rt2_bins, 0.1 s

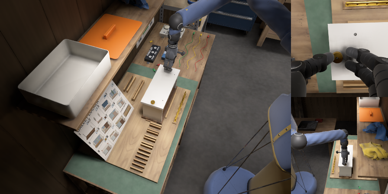R 734 -481 243, 0 -1 -100, 26 96 -1, 22, tips 0 -23 175, 15 22 177, -15 23 177. Base. Camera 660 635 1332, 13 -59 -79, -98 -21 -1

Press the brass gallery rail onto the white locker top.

0 123 135 130 126 129 142 231 128 128 128 128 127 128 128 128 128 128 128 128
